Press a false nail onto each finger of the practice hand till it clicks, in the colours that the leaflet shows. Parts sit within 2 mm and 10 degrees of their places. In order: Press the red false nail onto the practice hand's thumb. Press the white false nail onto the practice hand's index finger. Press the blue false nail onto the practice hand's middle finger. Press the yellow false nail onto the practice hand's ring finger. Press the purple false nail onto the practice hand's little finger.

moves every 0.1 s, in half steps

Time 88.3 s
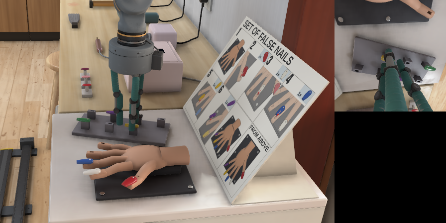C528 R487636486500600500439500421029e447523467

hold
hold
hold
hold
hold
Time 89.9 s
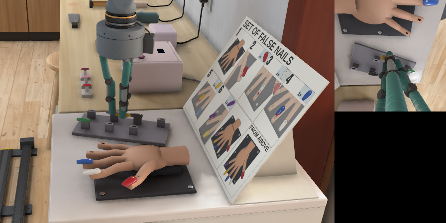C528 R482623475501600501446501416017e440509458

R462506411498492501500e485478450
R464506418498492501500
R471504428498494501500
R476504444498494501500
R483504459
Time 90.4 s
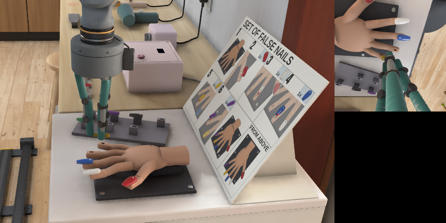C528 R473624453500600501452501412017e436504446

R490502478498498501500
hold
hold
hold
R488510500
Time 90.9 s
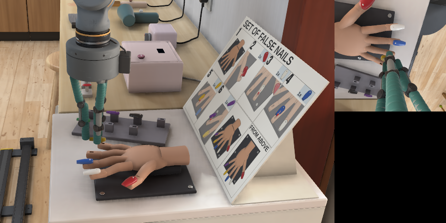C528 R472625449500600500453500412017e436504444

R477522501
R475524502
R482520502
R491516501
R498512501
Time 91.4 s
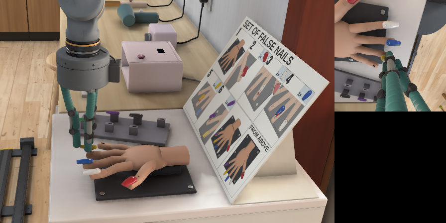C528 R467630449500600500453500412017e436506445

R501508502
R500508500
R500506500
R500504500
hold
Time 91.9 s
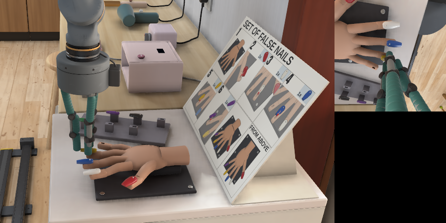C528 R467632449500600500453500412017e436508445

R500502500
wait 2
R500504500
R500510500
R500514500
R500518500
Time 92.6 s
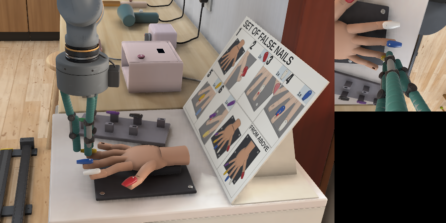C528 R467632449501600500453501412017e437508445

R500518500
hold
R500508500
R500502500
R500498500
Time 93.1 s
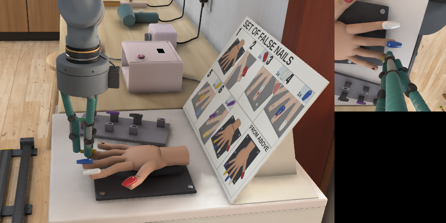C528 R467633449500600500453500412017e437508445

R500496500
hold
hold
R500498500
R500500500500500500510
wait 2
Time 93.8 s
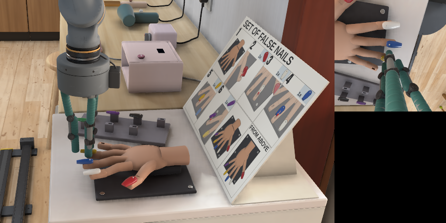C528 R467633449500600500453500412026e437508445

hold
R500498500
R501484502
R500470504500502500517
R502460515500506500500
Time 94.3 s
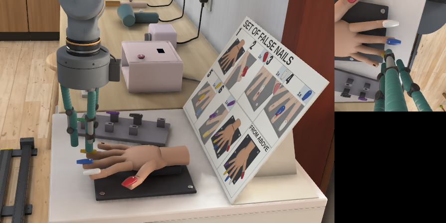C528 R467628450500600500452500412029e435506445

R507456533500508500500
R513466565500508500500
R517480594500508500500
R520494609498508501500
R519500611500508500500
